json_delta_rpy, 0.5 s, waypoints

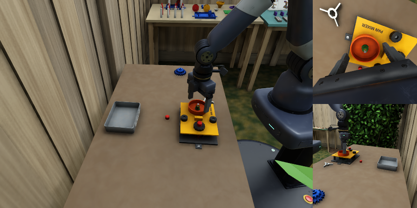R 418 -61 82, -1 0 -100, -36 93 0, 92. Base. Camera 671 557 617, -10 -76 -64, -99 14 -2

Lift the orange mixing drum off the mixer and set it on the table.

{"arm": {"position": {"x": -0.1, "y": -0.3, "z": -20.6}, "rotation": {"roll": 0.1, "pitch": -0.2, "yaw": 0.0}}, "base": {"forward": -0.1, "left": -0.1, "turn_left": 0.0}}
